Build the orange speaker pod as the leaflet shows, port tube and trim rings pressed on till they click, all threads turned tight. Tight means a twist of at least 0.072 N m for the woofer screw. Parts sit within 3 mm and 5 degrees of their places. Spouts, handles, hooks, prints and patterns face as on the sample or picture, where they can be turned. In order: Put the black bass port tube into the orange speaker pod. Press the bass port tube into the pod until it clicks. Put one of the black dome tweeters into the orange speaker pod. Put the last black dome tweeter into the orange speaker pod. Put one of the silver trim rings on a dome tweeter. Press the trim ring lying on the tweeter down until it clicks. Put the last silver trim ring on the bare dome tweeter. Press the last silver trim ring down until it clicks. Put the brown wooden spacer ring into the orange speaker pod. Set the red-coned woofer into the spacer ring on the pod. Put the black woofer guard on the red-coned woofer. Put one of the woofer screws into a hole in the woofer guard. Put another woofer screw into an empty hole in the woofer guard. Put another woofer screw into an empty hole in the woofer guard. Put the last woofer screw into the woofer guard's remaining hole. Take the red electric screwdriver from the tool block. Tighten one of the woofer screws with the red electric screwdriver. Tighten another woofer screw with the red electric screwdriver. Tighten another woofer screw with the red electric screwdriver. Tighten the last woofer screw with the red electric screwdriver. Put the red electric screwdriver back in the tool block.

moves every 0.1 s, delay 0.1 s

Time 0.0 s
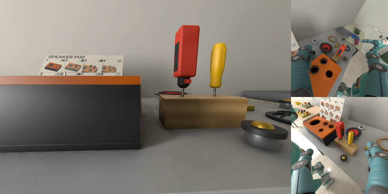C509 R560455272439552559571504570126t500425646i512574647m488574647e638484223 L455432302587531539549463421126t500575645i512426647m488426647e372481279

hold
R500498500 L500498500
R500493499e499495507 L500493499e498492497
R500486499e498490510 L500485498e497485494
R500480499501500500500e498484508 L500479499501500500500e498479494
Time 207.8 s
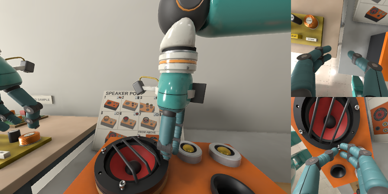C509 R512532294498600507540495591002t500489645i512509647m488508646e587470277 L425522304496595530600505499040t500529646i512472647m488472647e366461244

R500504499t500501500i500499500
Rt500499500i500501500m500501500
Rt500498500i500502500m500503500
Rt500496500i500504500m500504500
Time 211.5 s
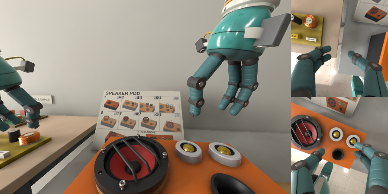C509 R535511296493598519596501529071t500455646i512544646m488544647e609458262 L425522304496595530600505499040t500529646i512472647m488472647e366461244

R516497500501518503500
R516497500501518503500
R517497500501518502500
R517497499500518502500
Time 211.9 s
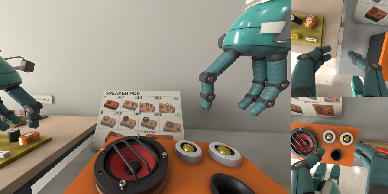C509 R542509296494597523600505502071t500455646i512544646m488544647e615457256 L425522304496595530600505499040t500529646i512472647m488472647e366461244

R516497498500518502500
R516497498500519502500
R516496499500519502500
R517496499499518502500
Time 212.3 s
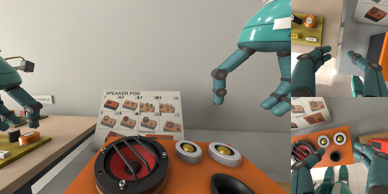C509 R549508295498597524596509474071t500455646i512544646m488544647e619456252 L425522304496595530600505499040t500529646i512472647m488472647e366461244

R516497498499518502500
R516497497499519502500
R516496497498519502500
R516496497498518503500
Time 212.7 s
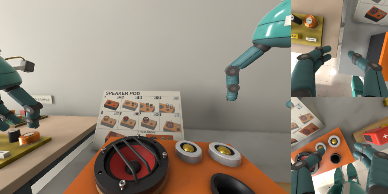C509 R557506294502597523585511448071t500455646i512544646m488544647e622455247 L425522304496595530600505499040t500529646i512472647m488472647e366461244

R516497497497518503500e506494488
R516497497497518502500
R516496496497518502500
R516497496497518502500
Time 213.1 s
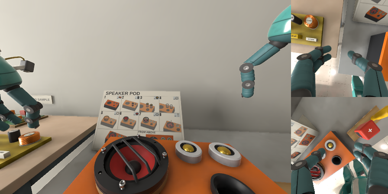C509 R564505293504598519567511427071t500455646i512544646m488544647e624453242 L425522304496595530600505499040t500529646i512472647m488472647e366461244

R516497496496518502500
R516497496496518503500
R516496496496518503500
R516496496496518502500
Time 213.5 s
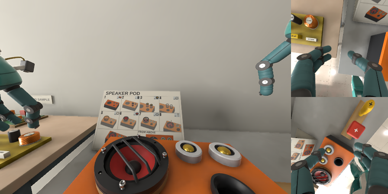C509 R571503291504599512544509411071t500455646i512544646m488544647e627452238 L425522304496595530600505499040t500529646i512472647m488472647e366461244

R516497495496518502500
R517497495496518502500
R517497496496518503500
R516497496497518503500
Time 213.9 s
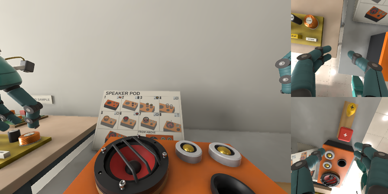C509 R578501289503600506518505402071t500455646i512544646m488544647e629451233 L425522304496595530600505499040t500529646i512472647m488472647e366461244

R515499496497517502500
R513503496497515502500
R509509498497511502500
R505512499499506501500
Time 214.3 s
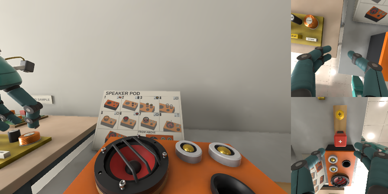C509 R584502287500600501493501400071t500455646i512544646m488544647e630451229 L425522304496595530600505499040t500529646i512472647m488472647e366461244

R502509499
hold
R500500500
hold
R500502500
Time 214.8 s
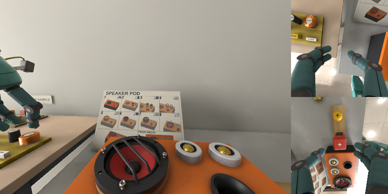C509 R585505286500600500490500400071t500455646i512544646m488544647e631452227 L425522304496595530600505499040t500529646i512472647m488472647e366461244

R500509500499499500500
R501518500
R501527500500499500500
R500532500e501506501
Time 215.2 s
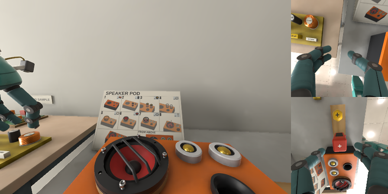C509 R585509286500600499491499400071t500455646i512544646m488544647e631453228 L425522304496595530600505499040t500529646i512472647m488472647e366461244

R500534500500499500500e501506502
R500534500
R500532500
R500529500
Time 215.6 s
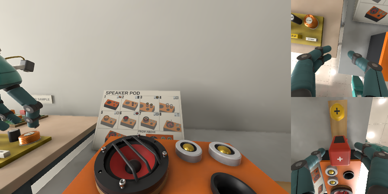C509 R585523286500600499492499400071t500455646i512544646m488544647e632456229 L425521304496595530600505499040t500529646i512472647m488472647e366460244

R500523500
R500516500
R500508500
R500502500
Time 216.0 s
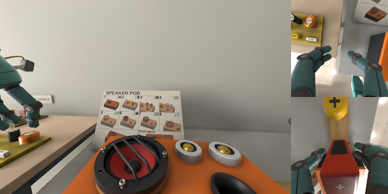C509 R585533286500600499492499400071t500455646i512544646m488544647e632460230 L425521304496595530600505499040t500529646i512472647m488472647e366460244

hold
Rt500504500i500496500m500496500
Rt500512500i500488500m500488500
Ri500488500
Rt500512500i500488500m500488500
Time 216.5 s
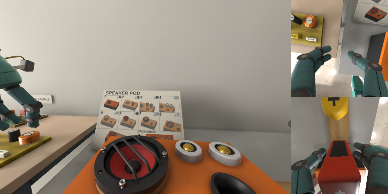C509 R585534286500600499492499400064t500459646i512540646m488540647e632460230 L425521304496595530600505499040t500529646i512472647m488472647e366460244

Rt500512500i500488500m500488500
Rt500513500i500488500m500488500
Rt500506500i500489500m500489500
Rt500512496i500492498m500492498
